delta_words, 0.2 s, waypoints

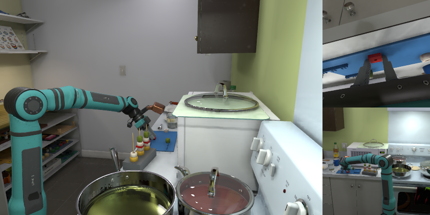R -55 466 1254, 60 79 -12, 20 0 98, 28. Base. Camera 491, 0 23 97, 100 2 0

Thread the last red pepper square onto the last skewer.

R right 0 tipaway 0 close 2 B500501500
